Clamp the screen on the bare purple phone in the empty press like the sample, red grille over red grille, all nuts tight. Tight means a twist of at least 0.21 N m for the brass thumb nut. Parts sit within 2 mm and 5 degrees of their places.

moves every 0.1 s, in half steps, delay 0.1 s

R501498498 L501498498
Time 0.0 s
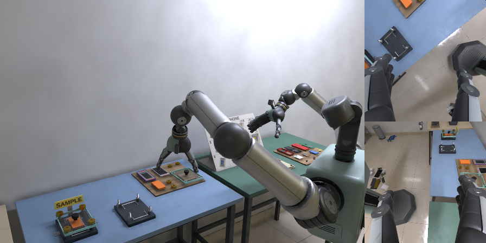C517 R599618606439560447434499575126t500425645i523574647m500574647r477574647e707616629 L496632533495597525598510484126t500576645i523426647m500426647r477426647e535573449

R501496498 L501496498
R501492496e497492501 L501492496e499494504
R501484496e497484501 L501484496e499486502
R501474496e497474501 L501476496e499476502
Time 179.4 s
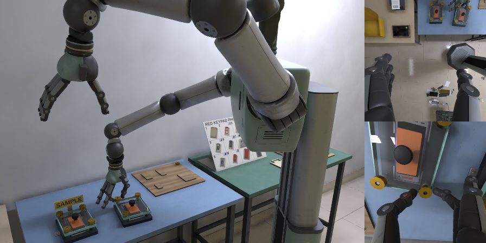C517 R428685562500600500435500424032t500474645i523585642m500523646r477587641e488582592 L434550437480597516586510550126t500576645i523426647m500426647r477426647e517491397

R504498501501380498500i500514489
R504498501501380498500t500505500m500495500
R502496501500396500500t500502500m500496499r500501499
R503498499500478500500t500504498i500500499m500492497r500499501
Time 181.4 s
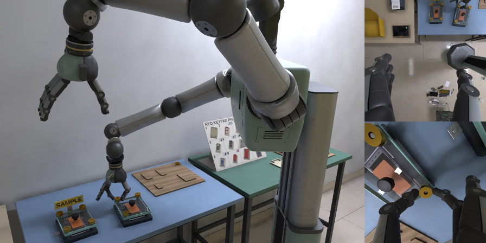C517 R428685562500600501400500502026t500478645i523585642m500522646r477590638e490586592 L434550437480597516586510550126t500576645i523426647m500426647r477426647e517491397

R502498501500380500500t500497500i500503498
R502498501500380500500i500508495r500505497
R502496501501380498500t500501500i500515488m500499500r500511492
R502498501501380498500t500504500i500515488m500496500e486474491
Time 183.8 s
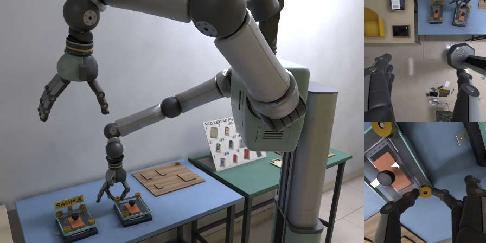C517 R428685562500600500400500507022t500480645i523584643m500519646r477587641e490586591 L434550437480597516586510550126t500576645i523426647m500426647r477426647e517491397

R504498501500522500500m500501500
R502500501500432500500t500498500
R502498501500388500500
R502498501500382500500t500496500m500502499
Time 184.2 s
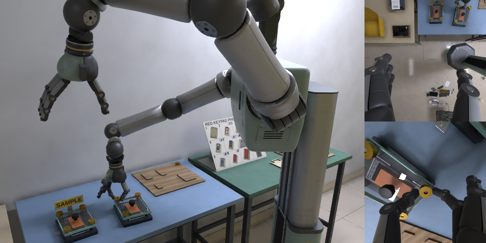C517 R428685562500600500403500524025t500479645i523585642m500522647r477589640e491588591 L434550437480597516586510550126t500576645i523426647m500426647r477426647e517491397

R502496501500380500500e482472495
R502498501500380500500t500497500i500506497m500502500r500504497
R502496501498378499500t500498500i500509494r500505496
R504498501499382497500t500501500i500516488m500500501r500514489
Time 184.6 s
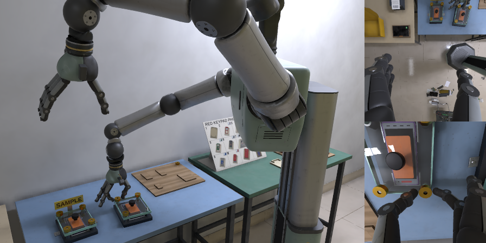C517 R428685562500600500421500439030t500475645i523586641m500523646r477589640e488582592 L434550437480597516586510550126t500576645i523426647m500426647r477426647e517491397

R502496501500382500500t500504500m500496500
R503498499500382500500m500496500
R502498501500380500500t500504500m500495500
R502498501500394500500t500501500m500498500
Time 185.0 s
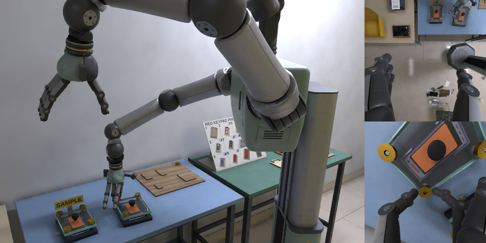C517 R428685562500600500496500400027t500477645i523601631m500521646r477601631e486578592 L434550437480597516586510550126t500576645i523426647m500426647r477426647e517491397

R504498501500480500500t500503499i500498501m500494498r500499501e493492491
R502498501500570500500t500506498i500495504m500490496r500495504
R502498501500612500500t500507498i500494505m500489496r500492507
R504498501500618500500t500508497i500494505m500488496
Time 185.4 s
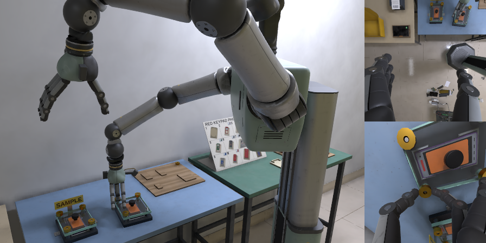C517 R428685562500600500515500401023t500479645i523600631m500519646r477601631e486577592 L434550437480597516586510550126t500576645i523426647m500426647r477426647e517491397

R504498501501618503500i500494505m500489497r500494505
R504498501502620501500i500493505r500493505
R504498500500620500500i500493504
R504498500499622502500t500507498i500493504m500488496
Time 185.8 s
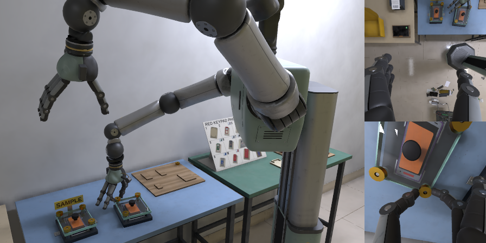C517 R428685562500600500433500426021t500480644i523593637m500519646r477593637e488582592 L434550437480597516586510550126t500576645i523426647m500426647r477426647e517491397

R504498500501622503500i500493504r500497502
R504498500502620501500t500505498m500491497e502514488
R504498500500620500500t500502499i500501500m500497499r500499500
R504498500500604500500t500499500i500504498m500501500r500501499
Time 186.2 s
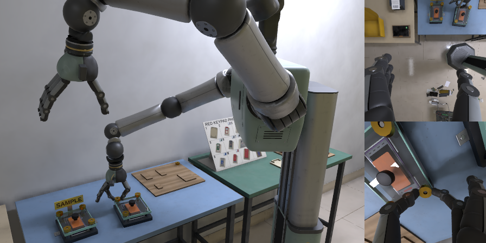C517 R428685562500600500400500506021t500480644i523585642m500519646r477589640e490587591 L434550437480597516586510550126t500576645i523426647m500426647r477426647e517491397

R504498500500522500500
R504498501500432500500t500499500r500502499
R502498501500388500500t500498500m500500499
R502498501498380499500t500497500m500502500
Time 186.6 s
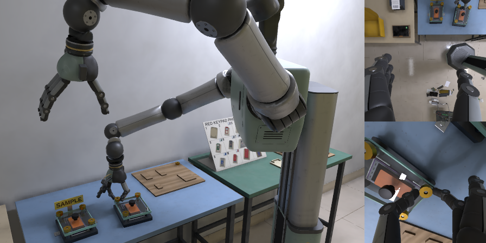C517 R428685562500600500403500525025t500479644i523588640m500521646r477589639e491588591 L434550437480597516586510550126t500576645i523426647m500426647r477426647e517491397

R503498499498378499500t500497500
R502498501500380500500e485474494
R502496501500380500500i500503497r500503498
R502496501500380500500t500500501i500514489m500499501r500513490
